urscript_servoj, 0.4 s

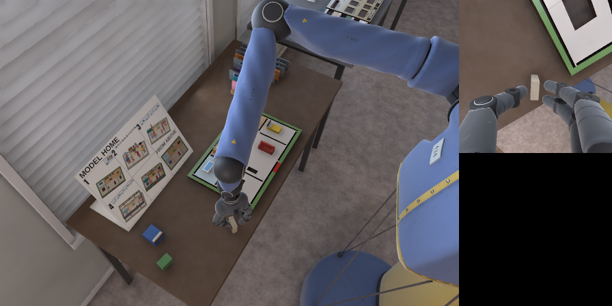R joints 96 10 -122 103 -60 2 -37, 649 54 71, -4 -3 -100, -79 -61 5, 30, tips 0 -27 177, 15 25 178, -15 25 178. Torso joints 807. Base. Camera 526 591 1285, 14 -55 -82, -97 -26 1
servoj([1.6794, 0.1670, -2.1285, 1.7933, -1.0547, 0.0317, -0.6383])
rq_move(205)
set_thumb([0.000, -0.027, 0.177])
set_index([0.015, 0.025, 0.178])
set_middle([-0.015, 0.025, 0.178])
set_torso([0.807])
set_base([0.000, 0.000, 0.0000])

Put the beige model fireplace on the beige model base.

servoj([1.6553, 0.1576, -2.1510, 1.7744, -1.0314, 0.0109, -0.6464])
set_torso([0.806])
set_base([0.000, 0.000, -0.0004])
